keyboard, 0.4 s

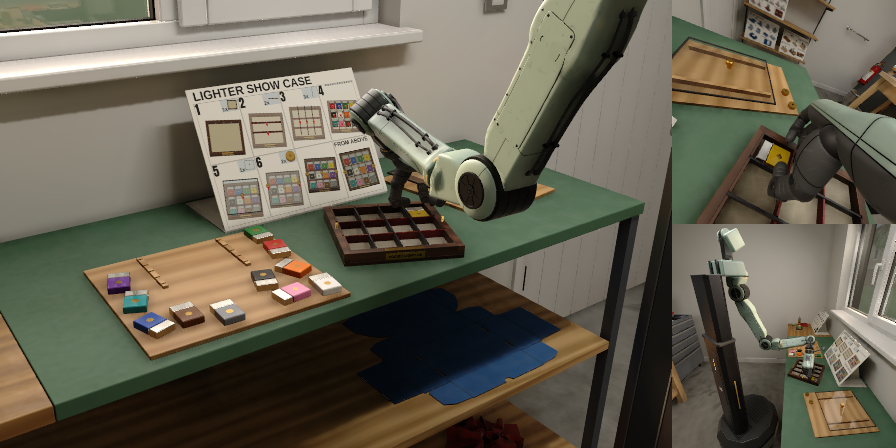R 178 593 1457, -5 98 17, 98 1 19, 23, tips 22 27 128, 22 86 130, 8 52 85, -14 49 76. Base. Camera 629, 0 40 92, 100 -1 0

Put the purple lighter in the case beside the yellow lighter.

> a75 r35 s39 k4 q25 l2 thumb 0 -1 0 middle 0 0 1 ring 0 0 2
